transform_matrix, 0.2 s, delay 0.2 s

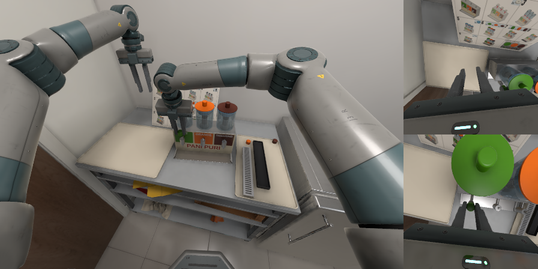R 601 120 176, 18 -1 -98, -6 -100 0, 25. L 758 299 305, 0 0 -100, 11 -99 0, 34. Base. Head 2 42. Camera 140 5 581, 74 3 -67, 4 -100 0
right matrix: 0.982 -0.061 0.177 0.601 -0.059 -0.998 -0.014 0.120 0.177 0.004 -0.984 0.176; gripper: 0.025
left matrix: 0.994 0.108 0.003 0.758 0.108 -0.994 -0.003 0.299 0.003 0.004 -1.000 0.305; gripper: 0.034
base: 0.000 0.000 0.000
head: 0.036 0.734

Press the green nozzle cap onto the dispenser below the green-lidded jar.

right matrix: 0.982 -0.061 0.177 0.600 -0.059 -0.998 -0.015 0.118 0.177 0.004 -0.984 0.176; gripper: 0.001
left matrix: 0.994 0.108 0.003 0.758 0.108 -0.994 -0.001 0.299 0.003 0.002 -1.000 0.305
